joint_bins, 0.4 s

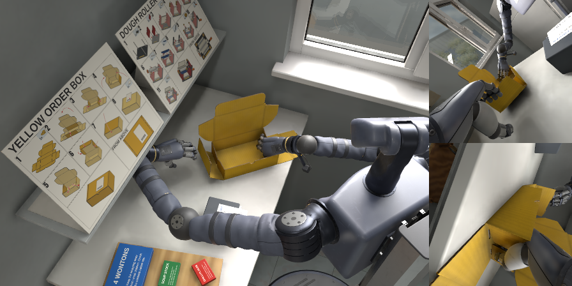R joints 35 30 -59 111 9 -57 -33, 566 -62 24, 80 -27 -53, 20 96 -19, 0, tips 13 39 124, 20 52 126, 5 50 123, -13 46 121, -27 49 109. L joints 61 40 -43 48 118 -96 -106, 597 288 104, 16 -44 -88, 27 88 -39, 65, tips 15 -8 125, 21 -87 125, 4 -88 125, -13 -88 122, -27 -90 109. Torso joints 695. Base. Camera -261 660 1286, 56 -33 -76, -51 -86 0

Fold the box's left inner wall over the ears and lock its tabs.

128 128 128 128 128 128 128 0 128 128 128 128 128 128 128 128 128 128 128 128 128 128 128 122 113 132 105 138 119 120 155 128 126 128 128 131 128 128 130 128 128 130 128 128 130 128 128 128 128 128
